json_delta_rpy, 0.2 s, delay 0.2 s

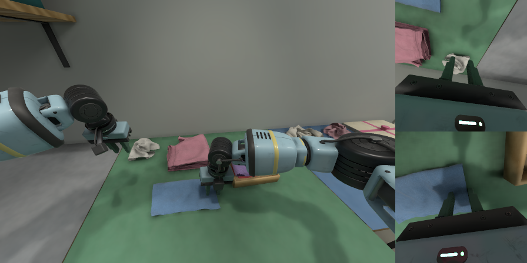R 510 -97 17, -1 5 -100, 1 -100 -5, 33. L 606 229 180, 29 1 -96, -1 100 1, 29. Base. Head -6 34. Camera 223 -9 502, 82 -8 -56, -10 -100 0

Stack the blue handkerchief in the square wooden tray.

{"right": {"position": {"x": 0.0, "y": 0.3, "z": -0.5}, "rotation": {"roll": 0.0, "pitch": 0.2, "yaw": 0.0}}}
